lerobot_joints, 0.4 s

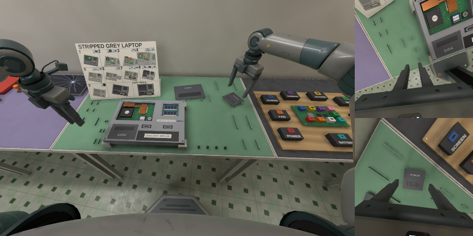R joints 94 40 -98 75 -86 85 -84, 718 -320 79, 0 0 -100, -87 -48 0, 104. L joints 99 79 -92 128 96 -95 35, 431 420 134, 0 0 -100, -25 -97 0, 30. Torso joints 614. Base. Camera 131 3 551, 62 2 -78, 3 -100 0
{"right_j1.pos": 93.7, "right_j2.pos": 39.5, "right_j3.pos": -98.1, "right_j4.pos": 75.1, "right_j5.pos": -86.0, "right_j6.pos": 85.1, "right_j7.pos": -83.7, "right_grip.pos": 81, "left_j1.pos": 98.9, "left_j2.pos": 78.5, "left_j3.pos": -91.6, "left_j4.pos": 128.0, "left_j5.pos": 95.7, "left_j6.pos": -94.8, "left_j7.pos": 35.4, "left_grip.pos": 24, "t1.pos": 614.0, "forward.pos": 0.0, "left.pos": 0.0, "turn_left.pos": 0.0}

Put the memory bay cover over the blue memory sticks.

{"right_j1.pos": 89.9, "right_j2.pos": 39.2, "right_j3.pos": -98.5, "right_j4.pos": 74.4, "right_j5.pos": -87.6, "right_j6.pos": 81.4, "right_j7.pos": -84.5, "right_grip.pos": 81, "left_j1.pos": 98.9, "left_j2.pos": 78.5, "left_j3.pos": -91.6, "left_j4.pos": 128.0, "left_j5.pos": 95.7, "left_j6.pos": -94.8, "left_j7.pos": 35.4, "left_grip.pos": 24, "t1.pos": 614.0, "forward.pos": 0.0, "left.pos": 0.0, "turn_left.pos": 0.0}
